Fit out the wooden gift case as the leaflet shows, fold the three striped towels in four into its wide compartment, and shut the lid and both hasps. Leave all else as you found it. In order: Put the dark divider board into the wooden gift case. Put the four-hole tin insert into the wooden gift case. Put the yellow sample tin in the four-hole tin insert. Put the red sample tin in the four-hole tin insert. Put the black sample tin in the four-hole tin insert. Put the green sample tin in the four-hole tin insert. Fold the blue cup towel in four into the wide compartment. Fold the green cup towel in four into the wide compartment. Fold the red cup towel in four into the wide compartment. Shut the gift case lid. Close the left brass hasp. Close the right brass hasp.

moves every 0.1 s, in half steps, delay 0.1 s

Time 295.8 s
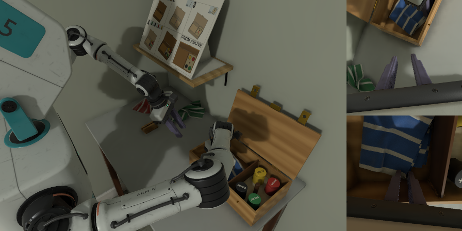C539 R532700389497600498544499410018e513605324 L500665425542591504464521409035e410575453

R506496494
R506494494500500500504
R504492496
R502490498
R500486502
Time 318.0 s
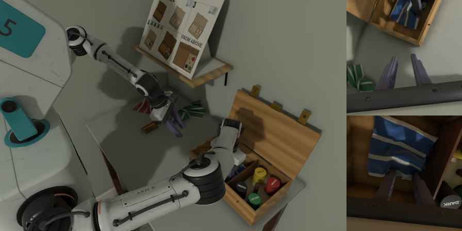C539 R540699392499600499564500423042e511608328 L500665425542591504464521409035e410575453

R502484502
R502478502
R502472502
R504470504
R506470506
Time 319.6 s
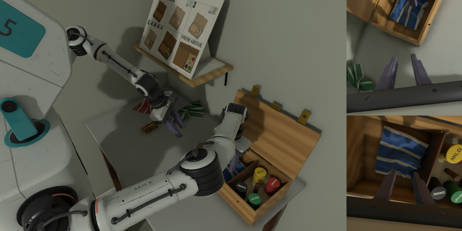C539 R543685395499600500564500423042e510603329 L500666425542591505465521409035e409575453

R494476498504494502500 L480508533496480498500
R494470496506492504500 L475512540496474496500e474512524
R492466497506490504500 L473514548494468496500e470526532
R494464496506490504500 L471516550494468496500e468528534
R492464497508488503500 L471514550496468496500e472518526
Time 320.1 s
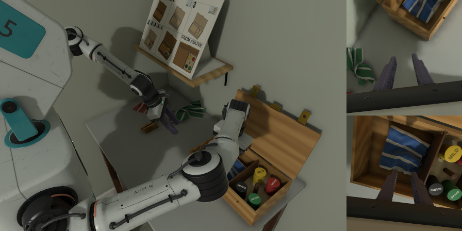C539 R541678394496600504569505428035e512599324 L494668435543590510486518403040e403577458

R490464497508488503500 L471514550496468498500e473516522
R488466497508490503491 L473514548494468498500e472528526
R486470497510488503500 L477516550494470496500
R484474495512484503500 L479518549496474496500
R475480492516482505500 L485518545496478498500
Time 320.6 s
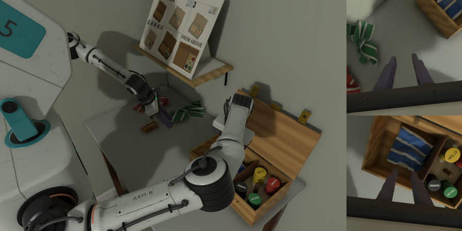C539 R538668393493599512577513437035e513595316 L486672449542589518516512402040e395584465

R469486492518480505500 L493518543496480498500e485524515
R467488492520478505500 L497518544498482496500e485534517
R465488490522476505500 L497520546498484496500
R463490490522476505500 L497520544496484496500
R463490488522478507500e500512446 L497518544496482496500
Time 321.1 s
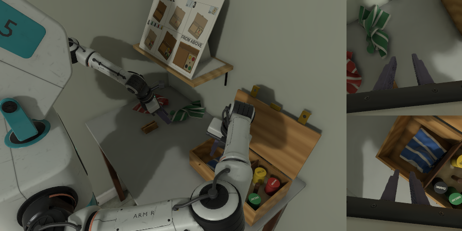C539 R530664391485595527587526458026e515596301 L484678461540589523535508407040e390591469

R463490490522478507500 L497520544496482498500
R465490490522476505500 L497520544498484496500
R463490488522476505500 L497520542498484496500
R463488488522476505500 L497518542496484496500
R467490490520480505500 L499516538496486498500
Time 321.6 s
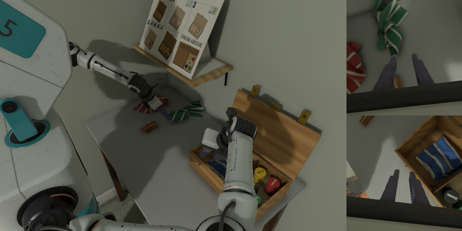C539 R520661388474587543592536484026e515601287 L483683474539588526550503413040e388595471

R471492492516482505500 L498514532498488498500
R480494493512486503500 L499510522498490498500
R488496497508492501500 L499506516
R494498498 L501502508500498498500
hold
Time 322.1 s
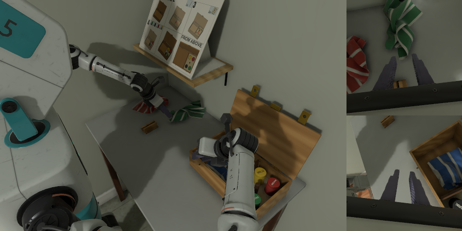C539 R514659386465579550592539504026e514605280 L482687481538588527558500419040e388598472

hold
hold
L500502502500500502482
L500506504
L501512508498500500500
L501516512496500498500
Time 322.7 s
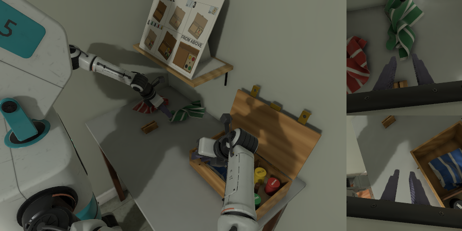C539 R513659385464579550592539504026e514605280 L482687482538588527558500419040e388598472

L499520516496500500500
L501520518496500500500
L503522516496500500500e506508500
L501522514496500500500
L503520510
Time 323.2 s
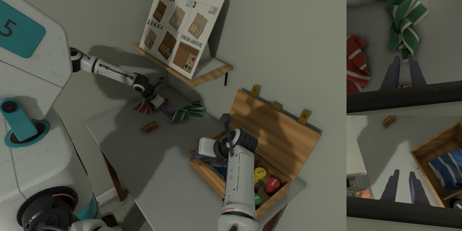C539 R513659386464579550592539504026e514605280 L482693486538589524558497419022e388602472

L505520508
L506520506
L506518504
L506514500
L506512498
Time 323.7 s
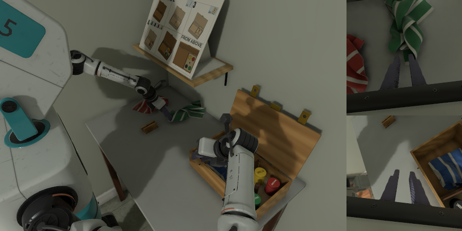C539 R513659386464579550592539504026e514605280 L484698488538590523558496419022e391605472

L504510498
L504510498
L502508498
L502506498
L500504498
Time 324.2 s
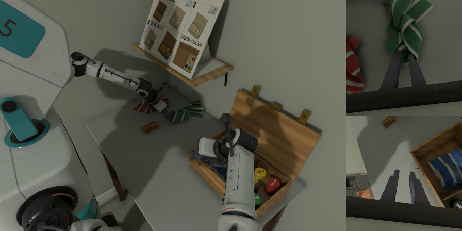C539 R513659386464579550592539504026e514605280 L485701488538590523558496419022e392606472

L500502498
hold
hold
hold
L500504500
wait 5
L500504500498500500496
hold
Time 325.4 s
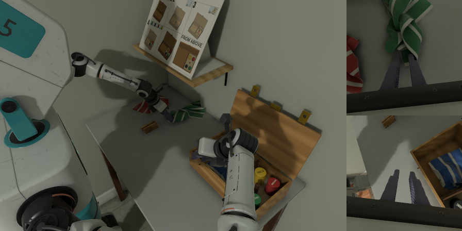C539 R513659385464579550592539504026e514605280 L485701487538590523558496419022e392607472

hold
hold
hold
hold
L498504500500500502495
hold
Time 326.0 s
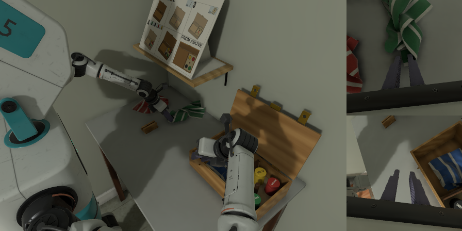C539 R513659385464579550592539504026e514605280 L485701487538590522558495419013e392607472

L500504502500500500496
hold
hold
hold
L498506502500498502497
hold
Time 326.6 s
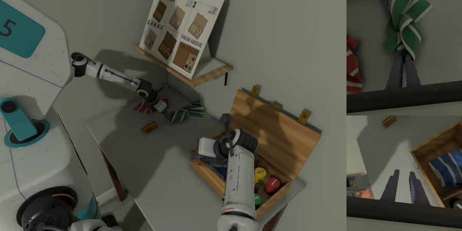C539 R513659385464579550592539504026e514605280 L485701487538590522558495419009e392607472

L498506500500500500504
hold
L500506502500500500495
hold
L498506500
